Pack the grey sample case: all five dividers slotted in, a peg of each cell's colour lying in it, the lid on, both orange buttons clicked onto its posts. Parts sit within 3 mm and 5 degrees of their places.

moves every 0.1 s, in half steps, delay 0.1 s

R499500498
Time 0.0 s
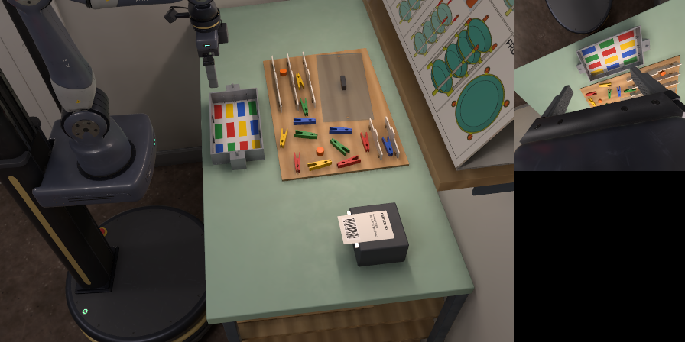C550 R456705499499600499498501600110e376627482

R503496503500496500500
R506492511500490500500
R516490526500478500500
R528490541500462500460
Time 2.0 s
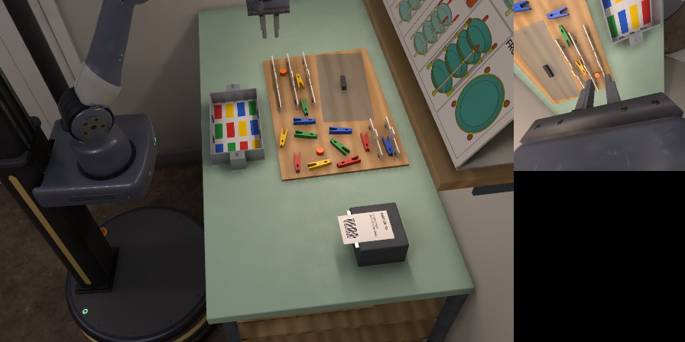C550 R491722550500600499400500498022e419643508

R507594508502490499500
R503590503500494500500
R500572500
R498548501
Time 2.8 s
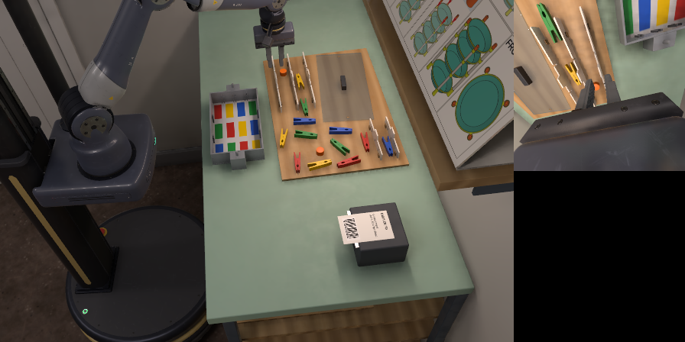C550 R493748553500600500400500491022e428652514

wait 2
R497496497
hold
R497496497
hold
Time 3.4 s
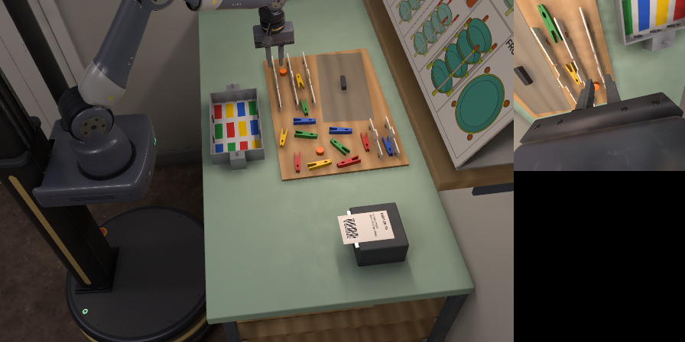C550 R492748552500600500400500491022e427651514

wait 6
R499510498
R497522499
R498538501502500499500
R498550501
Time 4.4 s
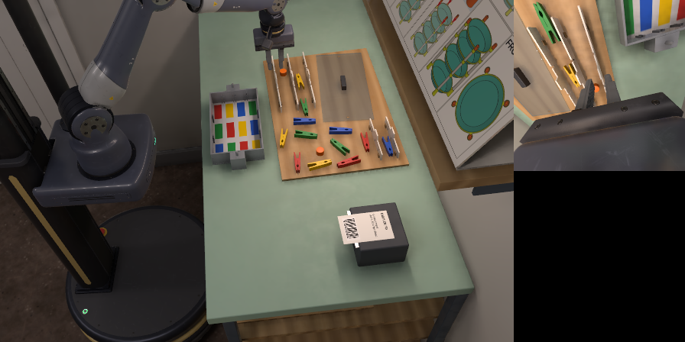C550 R492751553500600500400500491022e428652514

R499554498
R499550498
R499538498
R497524499
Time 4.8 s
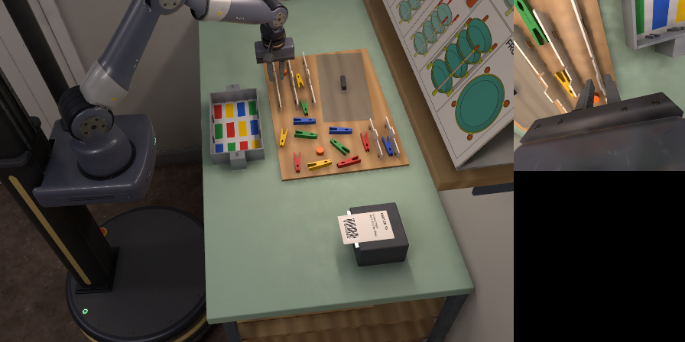C550 R492763553500600500400500491022e431656516

R497510499
hold
R499498498
R499498498499500498478
hold
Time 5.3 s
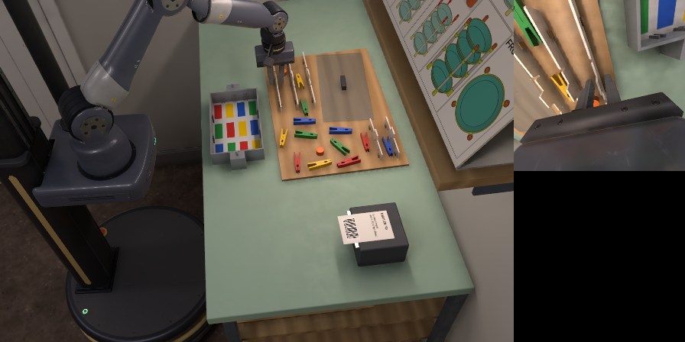C550 R492765553500600500400500491022e433658517

hold
hold
hold
hold
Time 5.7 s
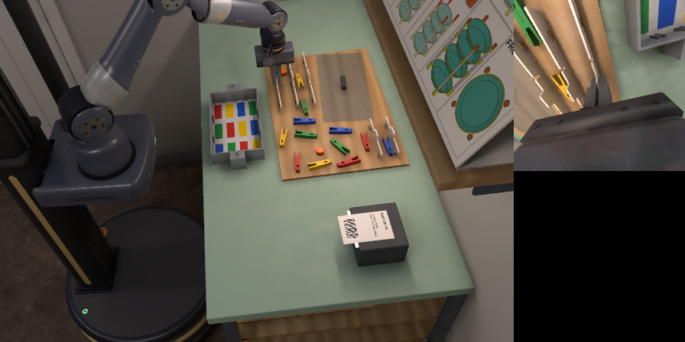C550 R492765553500600500400500491003e432658517

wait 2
R499484498
R497468497
R489448487
R478434474
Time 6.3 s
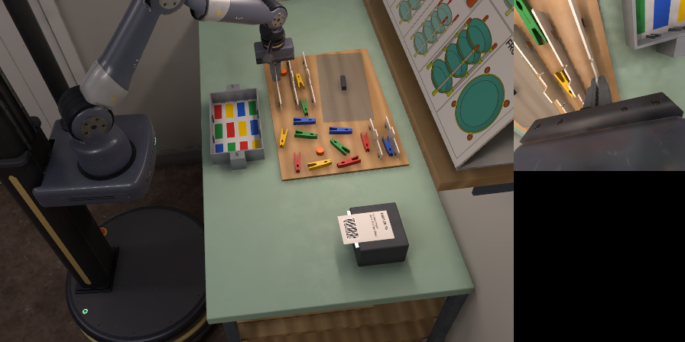C550 R492761553501600500400501491002e431656516

R459440453
R442460434498502501500
R434478424
R433488422496500501500
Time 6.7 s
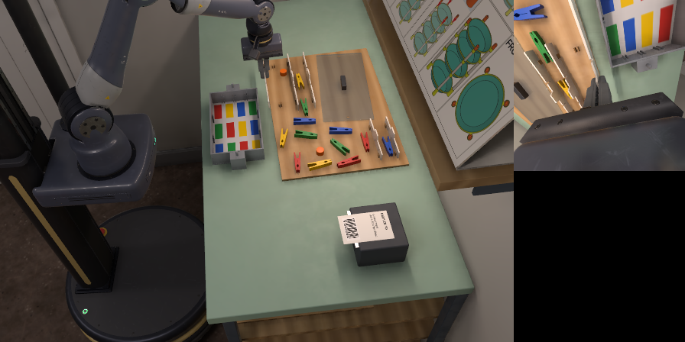C550 R483750542501600500400501492002e422645509

R432494420496500501500
R431496421
R431498421498502501500
R431500423496502501500
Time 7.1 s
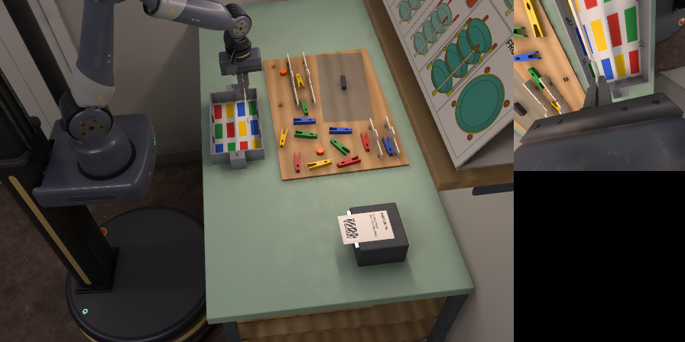C550 R468749525501600498400500492002e410636499

R437504427
R444510435
R460516455498502501500
R478516476
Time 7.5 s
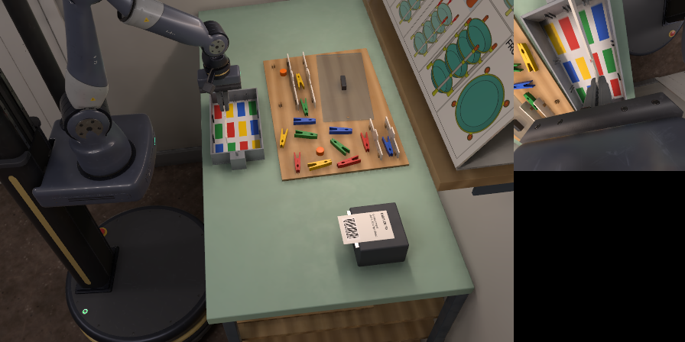C550 R455751510500600497400500493002e400631492

R492510490
hold
R499500498
hold
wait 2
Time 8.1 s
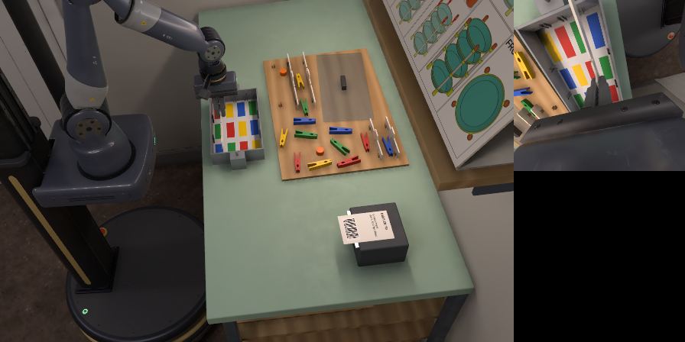C550 R453753508500600496400500493002e399631491

R500500500
R500502500
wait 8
R500500500
R501504502497498499500
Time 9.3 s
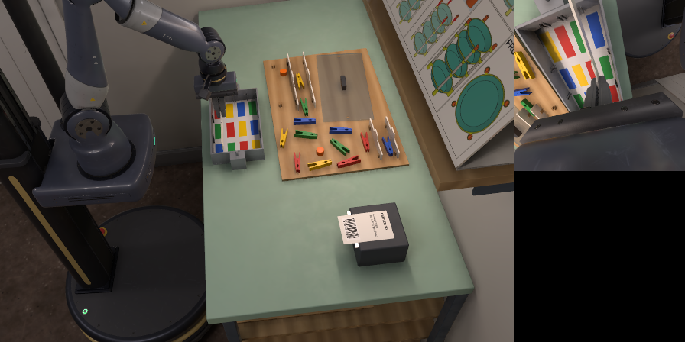C550 R453753508500600496400500493002e400631491

R501508502
R500510500
R497508499
R498504501
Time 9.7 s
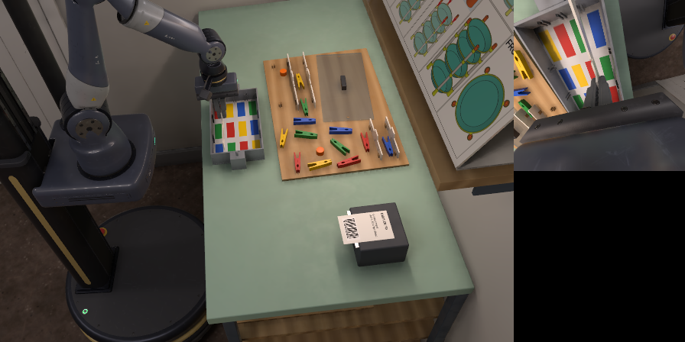C550 R453755509500600495400500492002e401632492

R499502503
R500502504
hold
R498502501
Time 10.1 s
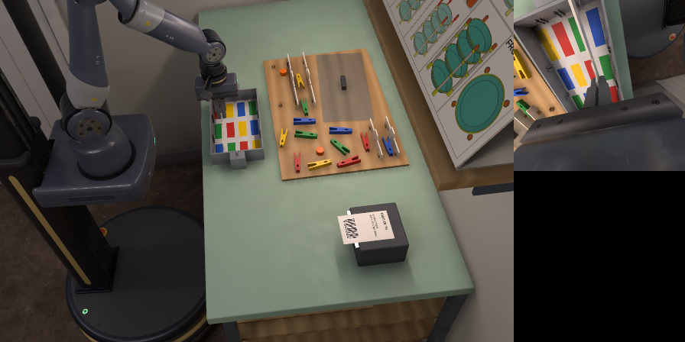C550 R453755510500600495400500492002e402632493

R498504501504500500500
R500506500506500500500
R499506498504500500500
R499508498504502500500
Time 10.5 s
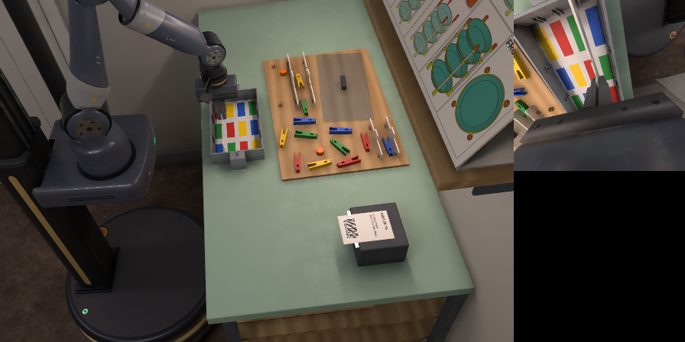C550 R453757509500600498400500492002e403632493

R501510497
R501510497
R499510498
R499510498
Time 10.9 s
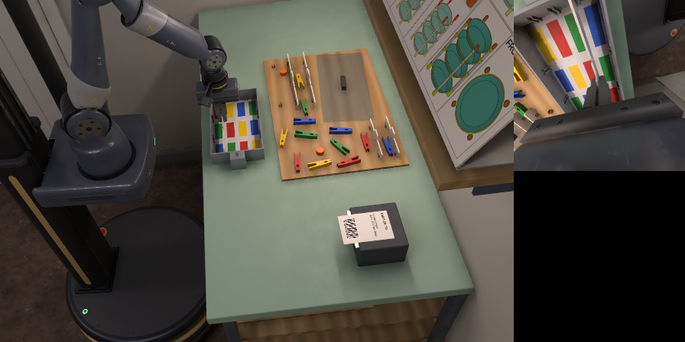C550 R453759509500600499400500493002e404633493

R499510498
R499510498
R499512498
R499510498
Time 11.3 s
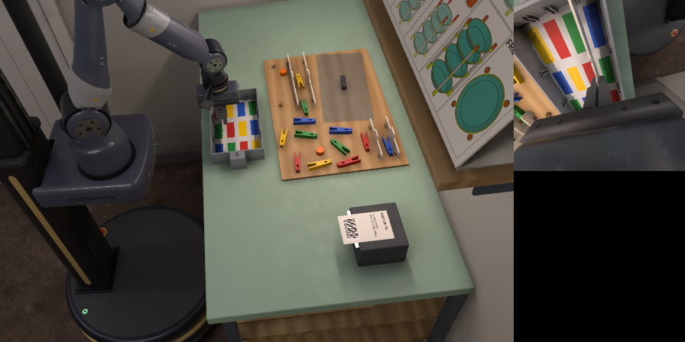C550 R453761509500600499400500493002e406634493

R499508498
R499510498
R499510498
R499510498
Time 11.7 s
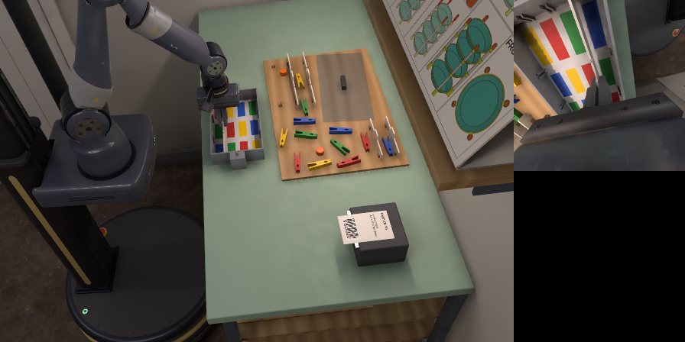C550 R453764509500600499400500493002e408634494

R499510498
R499510498
R499508498
hold
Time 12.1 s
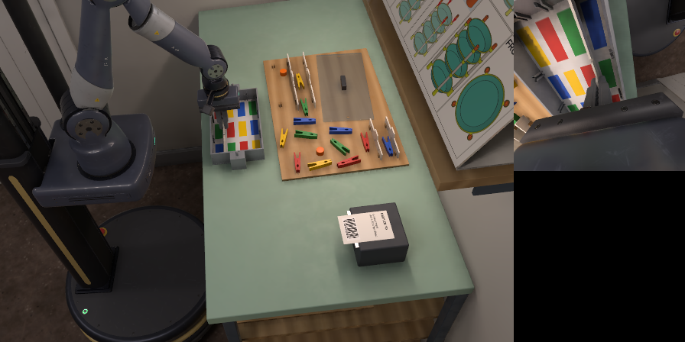C550 R453766509500600499400500493002e410635495

hold
R499500498498500501510
hold
hold
